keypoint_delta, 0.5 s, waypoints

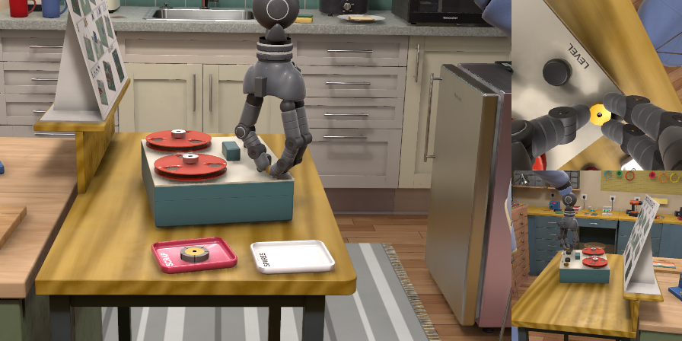R 36 409 1404, 0 100 0, 84 0 -54, 11, tips 0 -18 176, 15 16 178, -15 16 178. Base. Camera 512, 1 29 96, 100 -2 0

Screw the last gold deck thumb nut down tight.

R502499502526500501474500495t500508497i500494498m500492497
